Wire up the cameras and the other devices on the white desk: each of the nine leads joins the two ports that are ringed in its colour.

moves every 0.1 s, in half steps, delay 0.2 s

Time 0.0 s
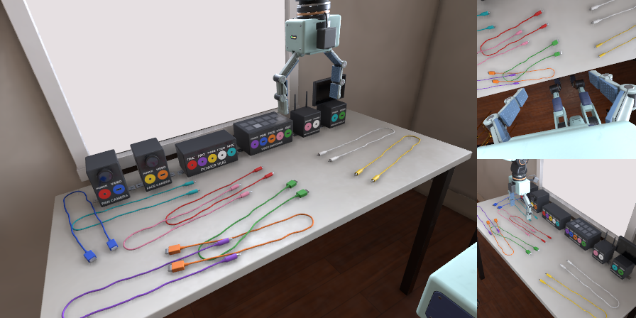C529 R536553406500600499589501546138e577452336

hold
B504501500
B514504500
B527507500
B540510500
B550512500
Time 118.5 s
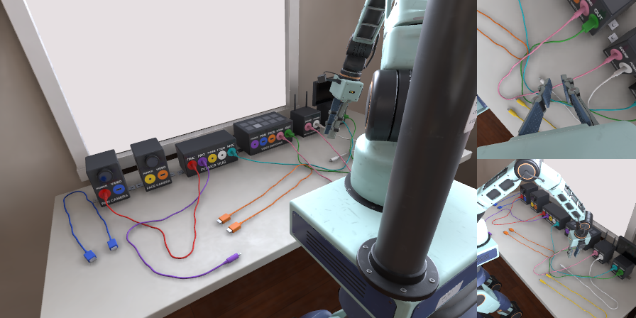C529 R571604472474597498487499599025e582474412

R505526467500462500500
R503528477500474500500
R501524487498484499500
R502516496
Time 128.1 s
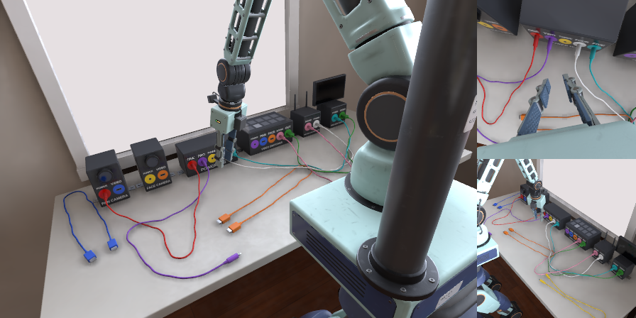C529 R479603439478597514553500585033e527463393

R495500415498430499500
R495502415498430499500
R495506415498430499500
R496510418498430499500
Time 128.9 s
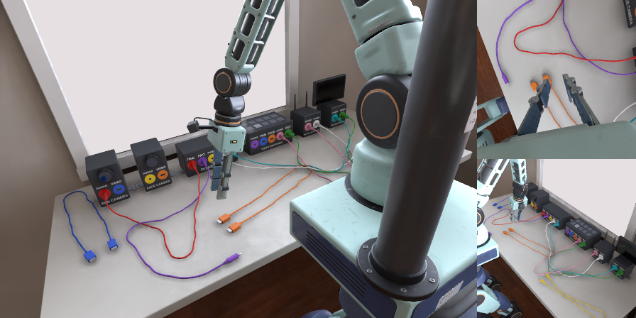C529 R477606403477597488453500588033e538463398

R499522478500482500500
R501518494500494500500
R500512500
hold
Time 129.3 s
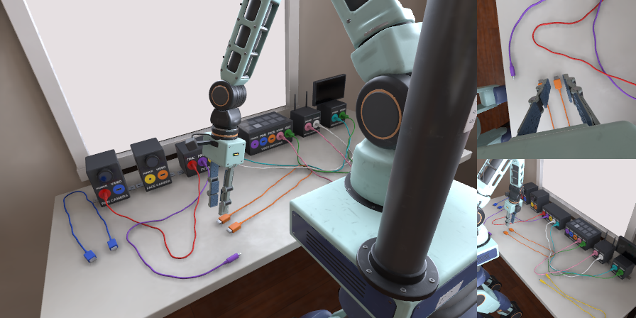C529 R476611395480597484436500577033e534467402

hold
hold
R508508508498502499500
R517518512
R519534512
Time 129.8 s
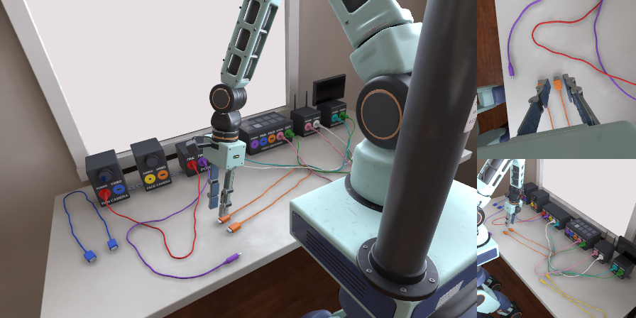C529 R477612395480597484436500576033e533467403

R514544508499502502500
R507536505
R503522503
R500510500
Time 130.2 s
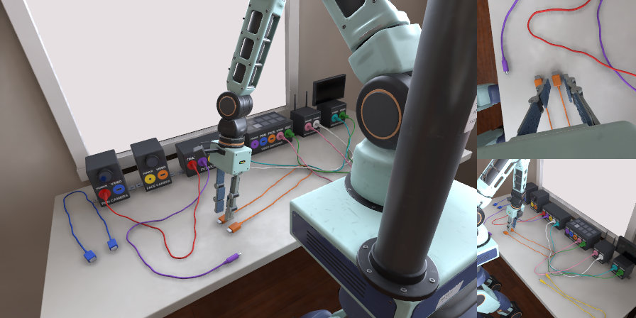C529 R480619397480596483436500577033e533472408

R498508499500500500490
R498508499500500500490
R498508499500500500490
R498508499500500500472
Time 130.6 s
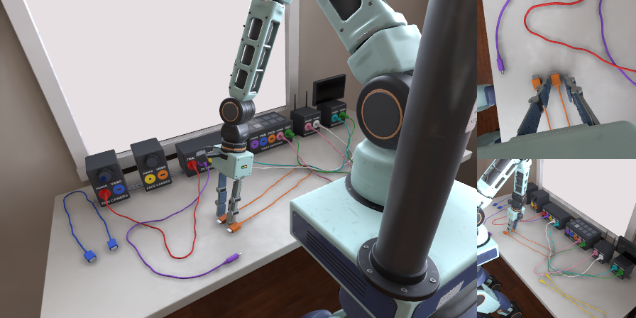C529 R480621398480596483437500577033e532474409

hold
hold
hold
hold
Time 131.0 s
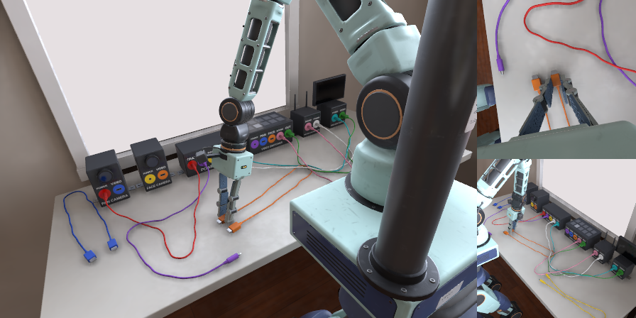C529 R480621398480596483437500577019e531474409

hold
hold
R500492500
R501474503500502500500
R508444517500510500500
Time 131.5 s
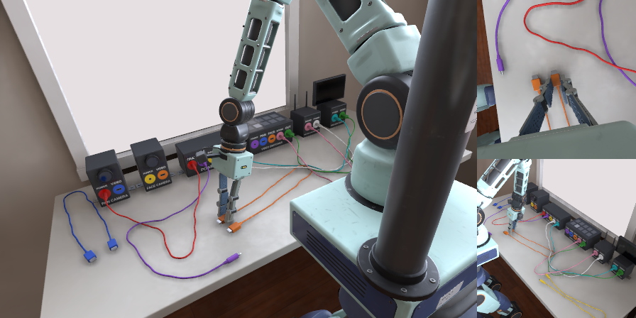C529 R480621398480596483437500577019e531474409

R520424535500522500500
R539428562500538500500e569450460
R553444586498554499500e566460463
R562460600498564499500
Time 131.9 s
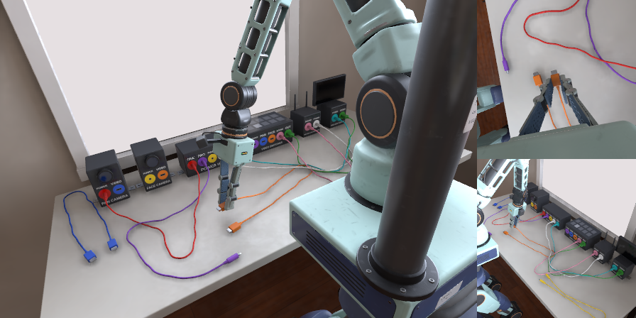C529 R482610402478596485444500583019e540466404

R564474606500568500500
R563488607501568498500
R565498608501568498500
R565500608501568498500
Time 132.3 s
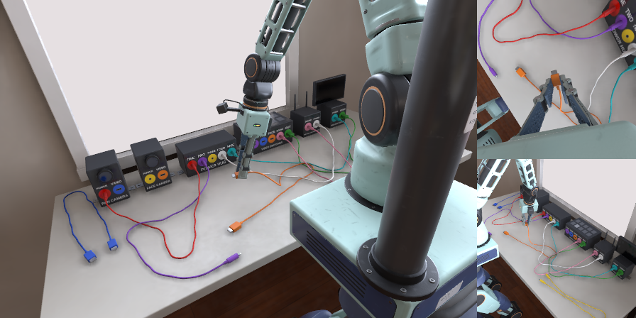C529 R495601422474596496486501599019e553460397

R565500606501568498500
R565500606503568499500
R565500608503568499500
R567500609501570498500
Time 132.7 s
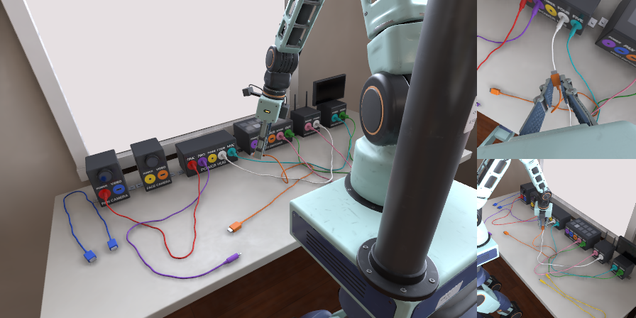C529 R509600446476597508538502593019e555461399

R562504605501566498500
R549518593501556498500
R533536575501542498500
R513548551503522499500
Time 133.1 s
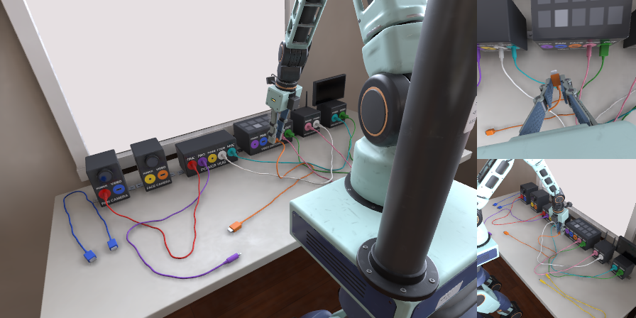C529 R524601470483597519579501562019e552464404

R494548530503506499500
R490532519
R490514513
R493502506
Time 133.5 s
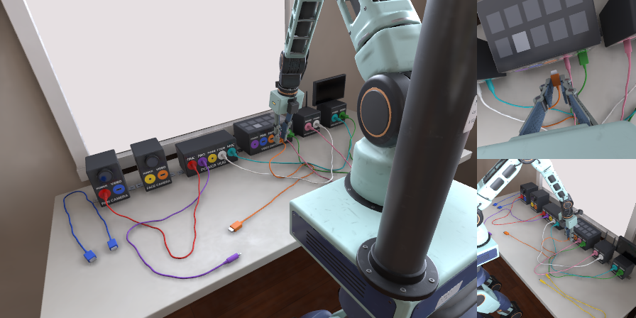C529 R528610482488597522590501544019e547473413

R497500503
R499500502
hold
hold
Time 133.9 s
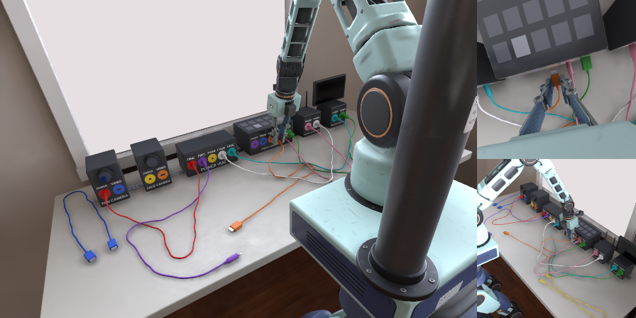C529 R527611484488597523589500545019e546475415

R497500503
R494500508
R493500510
R494500508
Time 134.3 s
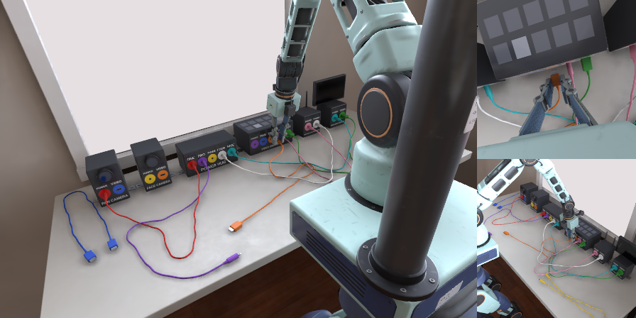C529 R526611485488597523589500545019e546475415

R496498509502500501500
R495498511
R493498517
R491498520504500502500
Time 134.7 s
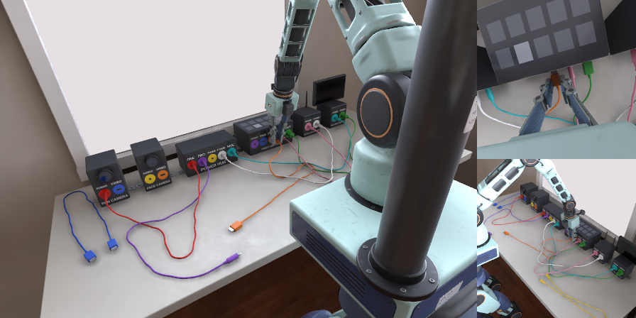C529 R525611487488597522589500545019e545476416

R488496523
R486496527
R486496529507500503500
hold
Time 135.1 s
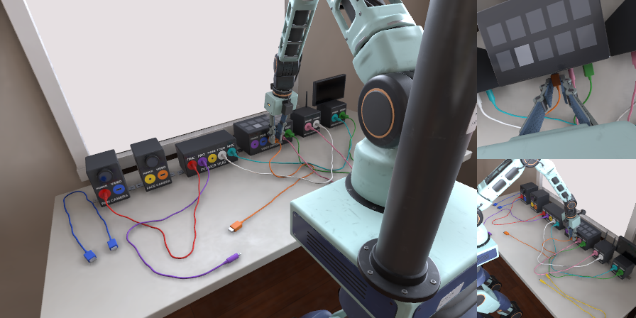C529 R525611488488597521589501545019e545477417

R494498515506502501500
R498498506503502499500
R499500502
R501500498
